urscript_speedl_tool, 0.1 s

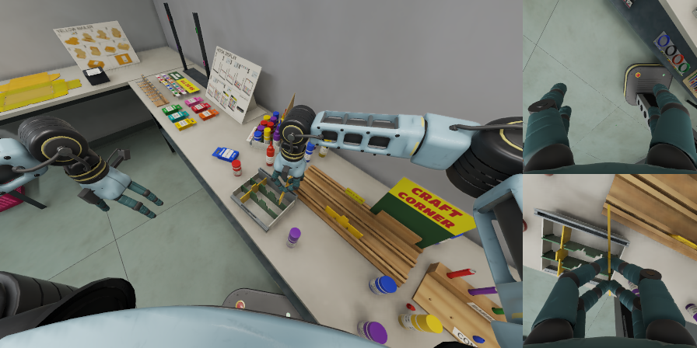R 80 451 318, 0 100 0, 90 0 -43, 0, tips 19 -7 131, 19 6 131, -19 4 131, -19 -7 131. L -346 415 225, 0 100 0, 99 0 -15, 112, tips 19 66 131, 19 -66 131, -19 -66 131, -19 66 131. Base. Camera 596, 0 78 62, 100 0 0

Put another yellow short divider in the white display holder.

speedl(in_tool([-0.124, -0.060, 0.048, -0.01, 0.00, 0.61]), a=5) # right
rq_move(254) # right
set_thumb([0.000, 0.000, 0.000]) # right
set_index([0.000, 0.000, 0.000]) # right
set_middle([0.000, 0.000, 0.000]) # right
set_ring([0.000, 0.000, 0.000]) # right
speedl(in_tool([0.000, 0.000, 0.000, 0.00, 0.00, 0.00]), a=5) # left
rq_move(0) # left
set_thumb([0.000, 0.000, 0.000]) # left
set_index([0.000, 0.000, 0.000]) # left
set_middle([0.000, 0.000, 0.000]) # left
set_ring([0.000, 0.000, 0.000]) # left
set_base([0.000, 0.000, 0.00])
